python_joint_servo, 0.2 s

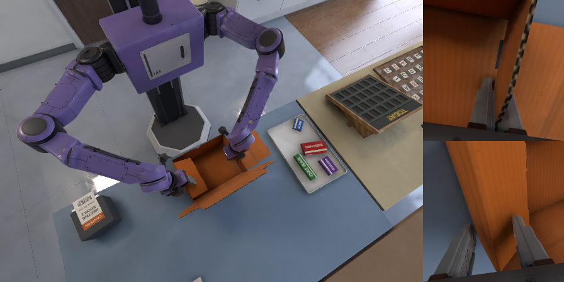R joints 100 52 74 96 -55 -70 63, 565 -179 75, 17 36 -91, 4 93 38, 49. L joints 105 15 59 79 -47 -79 75, 548 57 15, 1 0 -100, 5 100 0, 6. Torso joints 670. Base. Camera 703 -187 835, -30 23 -93, 53 85 4
right.servo_j([1.751, 0.910, 1.284, 1.679, -0.965, -1.216, 1.092])
right.gripper.move(0.049)
left.servo_j([1.829, 0.267, 1.022, 1.382, -0.821, -1.379, 1.313])
left.gripper.move(0.006)
torso.move(0.670)
base.move(0.000, 0.000, 0.000)

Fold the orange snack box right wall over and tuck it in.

right.servo_j([1.819, 0.832, 1.177, 1.796, -1.311, -1.235, 1.394])
right.gripper.move(0.047)
left.servo_j([1.813, 0.263, 1.017, 1.371, -0.829, -1.369, 1.306])
left.gripper.move(0.000)
torso.move(0.669)
base.move(0.000, 0.000, 0.001)
